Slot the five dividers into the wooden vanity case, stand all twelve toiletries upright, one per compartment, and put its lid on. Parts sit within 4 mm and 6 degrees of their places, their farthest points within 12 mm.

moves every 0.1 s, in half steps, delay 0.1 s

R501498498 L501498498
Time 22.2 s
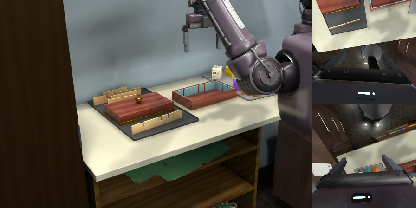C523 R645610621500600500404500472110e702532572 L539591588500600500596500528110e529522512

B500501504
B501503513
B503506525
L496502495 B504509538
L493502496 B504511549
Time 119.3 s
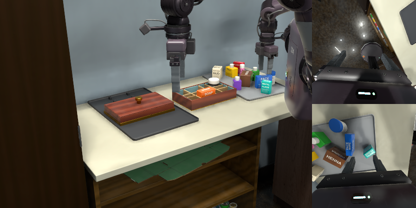C523 R622644682500600500537500407055e678546641 L514591502500600500516500599110e578522461

hold
hold
hold
R513502517500496500497
R526506539500492500500
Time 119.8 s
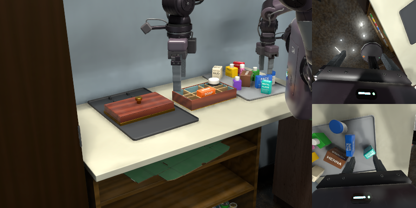C523 R622644683500600500537500407055e678546642 L514591503500600500516500599110e579522461

R535508558500488500500
R543510572500486500500
R546512576500486500497
R545510573502486501500
R537508559502488501497
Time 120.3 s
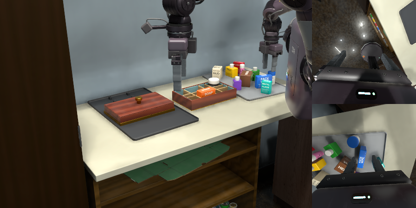C523 R633648702500600499548499412049e673546647 L515590503500600500516500599110e579522461

R527504541503490499500
R514502520
R507498504
hold
R501498498
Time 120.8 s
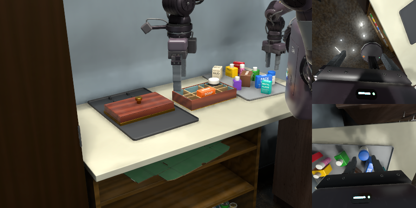C523 R638649710500600500553500415046e671546649 L515590503500600500516500599110e579522461

R501500498
R501512498
R501524498
R501528498
R501524498500500500497
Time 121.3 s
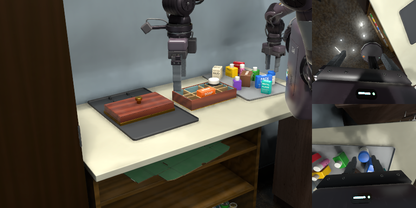C523 R638653710500600500553500415046e670548650 L515590503500600500516500599110e579522461

R501518498
R501510498
hold
R502498497500500500497
hold
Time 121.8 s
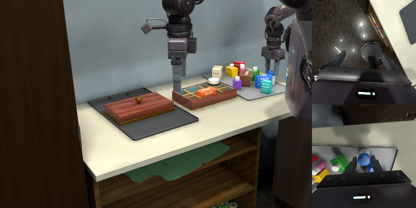C523 R637656710500600500553500415040e670550652 L515590503500600500516500599110e579522461

R502498497500500500497
hold
R501498498500500500497
hold
hold
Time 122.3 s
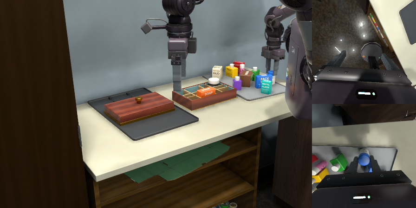C523 R637656710500600500553500415035e670550652 L515590503500600500516500599110e579522461

R502472497
R502444497
R499422497
R493414491
R468430476
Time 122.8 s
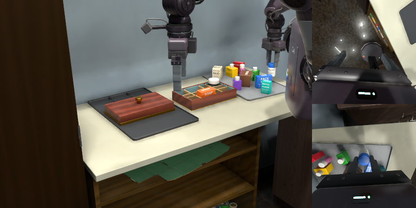C523 R637644710500600500553500415035e670545648 L515590503500600500516500599110e579522461

R438458459
R422482447
R417496444
R415500443
R415500440
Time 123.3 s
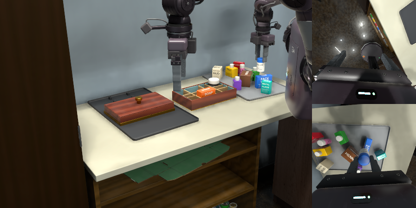C523 R618636697501600500553500415035e669542646 L515591503500600500516500599110e579522461

R415500440
R415502443
R415502443e457504530
R414500442e448498529
R415500440e440494527
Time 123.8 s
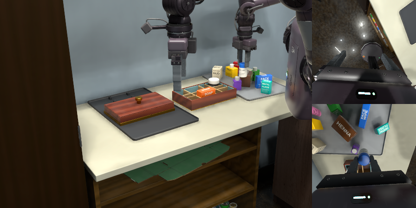C523 R594637682501600500553500415035e661545654 L515590503500600500516500599110e579522461

R416500441e436502529
R416500441e429502525
R415500443e422496519
R415500443e417496514
R414498442e414496507
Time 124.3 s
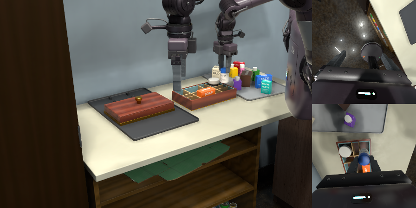C523 R567637665501600500553500415035e638543661 L515590503500600500516500599110e579522461

R414500442e409490497
R414500442e407486489
R416498441e408490483
R420498443
R431500452
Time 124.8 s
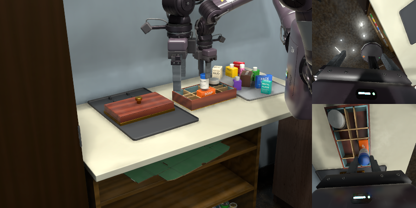C523 R546638650501600500553500415035e618541659 L514591503500600500516500599110e579522461

R450498463
R471498478
R487498490e482508499
hold
R500496500
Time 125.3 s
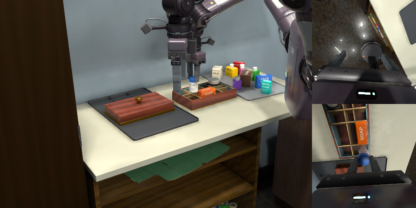C523 R535638643500600500553500415035e605540655 L515590502500600500516500599110e579522461

hold
hold
R504504498
R504510498
R504510500
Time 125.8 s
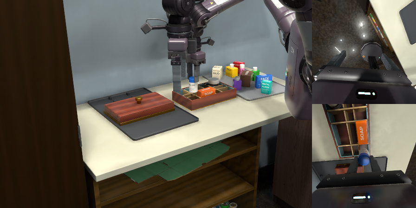C523 R535639643500600500553500415035e605541655 L515590503500600500516500599110e579522461

R503510499
R503518499
R501526498
R501536498
R503542499
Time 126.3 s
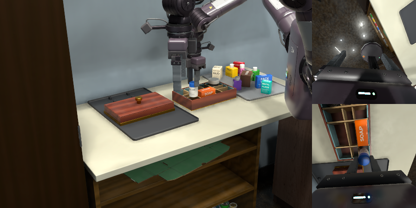C523 R535645643500600500553500415035e604543656 L515590503500600500516500599110e579522461

R503546499
R504542498
R501526498
R501510498500500500507
R503502499
